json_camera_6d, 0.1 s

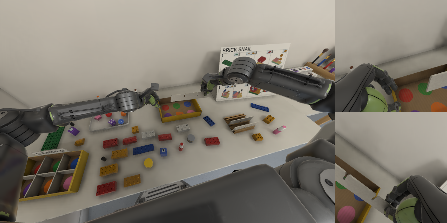R 190 -97 569, -2 58 82, -23 -80 56, 0, tips 15 41 124, 24 54 125, 6 53 126, -10 43 56, -22 42 51. L -52 -45 580, 49 40 77, 24 79 -56, 21, tips 15 -29 125, 23 -65 125, 7 -65 125, -10 -40 66, -22 -39 60. Base. Head -15 51. Camera 519, 0 -62 -78
{"right": {"position": [0.190, -0.097, 0.569], "rotation": [-0.973, 0.179, -0.147, -0.231, -0.797, 0.558], "gripper": 0.000, "thumb": [0.015, 0.041, 0.124], "index": [0.024, 0.054, 0.125], "middle": [0.006, 0.053, 0.126], "ring": [-0.010, 0.043, 0.056], "little": [-0.022, 0.042, 0.051]}, "left": {"position": [-0.052, -0.045, 0.580], "rotation": [0.840, -0.456, -0.294, 0.236, 0.794, -0.560], "gripper": 0.021, "thumb": [0.015, -0.029, 0.125], "index": [0.023, -0.065, 0.125], "middle": [0.007, -0.065, 0.125], "ring": [-0.010, -0.040, 0.066], "little": [-0.022, -0.039, 0.060]}, "base": [0.000, 0.000, 0.000], "head": [-0.264, 0.894]}

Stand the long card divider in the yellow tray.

{"right": {"position": [0.148, -0.096, 0.582], "rotation": [-0.975, 0.172, -0.142, -0.222, -0.799, 0.559], "gripper": 0.000, "thumb": [0.017, 0.061, 0.116], "index": [0.021, 0.043, 0.121], "middle": [0.005, 0.043, 0.120], "ring": [-0.010, 0.043, 0.056], "little": [-0.021, 0.041, 0.051]}, "left": {"position": [-0.052, -0.045, 0.580], "rotation": [0.840, -0.456, -0.295, 0.235, 0.794, -0.560], "gripper": 0.021, "thumb": [0.015, -0.028, 0.124], "index": [0.023, -0.065, 0.125], "middle": [0.006, -0.064, 0.125], "ring": [-0.010, -0.040, 0.067], "little": [-0.021, -0.039, 0.060]}, "base": [0.000, 0.000, 0.000], "head": [-0.263, 0.894]}
